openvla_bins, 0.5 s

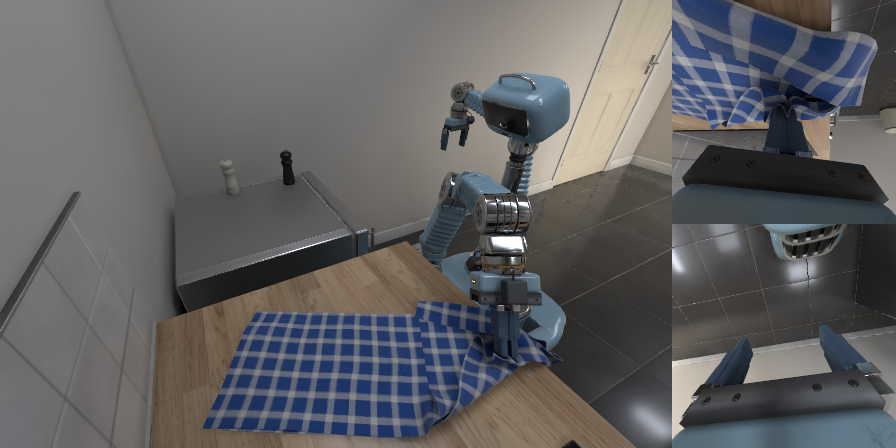R 522 -351 1358, 4 83 55, -91 25 -33, 94. L 283 205 507, 0 100 -6, 100 -1 -9, 5. Camera 1405, -4 -83 -55

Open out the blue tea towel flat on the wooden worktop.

128 128 128 128 128 128 255 128 120 122 125 132 128 0
